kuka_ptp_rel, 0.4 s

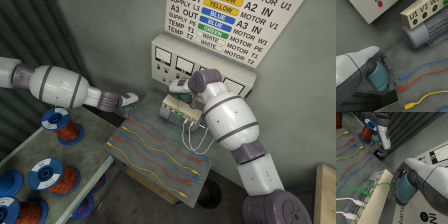R joints 95 26 -75 80 85 -62 -43, 823 34 218, 26 -8 -96, 4 100 -7, 0, tips 23 44 133, 27 70 136, 9 55 83. L joints 113 55 -123 111 37 -48 84, 703 255 71, 1 0 -100, -100 0 -1, 7, tips 24 -38 133, 26 -78 135, 9 -54 92. Torso joints 504. Base. Camera 336 -116 879, 49 20 -85, 49 -87 8

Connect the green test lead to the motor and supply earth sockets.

R: PTP_REL {A1 0.01, A2 -0.38, A3 0.07, A4 -0.91, A5 -0.12, A6 0.09, A7 -0.07}
L: PTP_REL {A1 0.15, A2 -0.15, A3 -0.02, A4 -0.23, A5 0.74, A6 0.02, A7 -0.43}
L: GRIP(7.6)
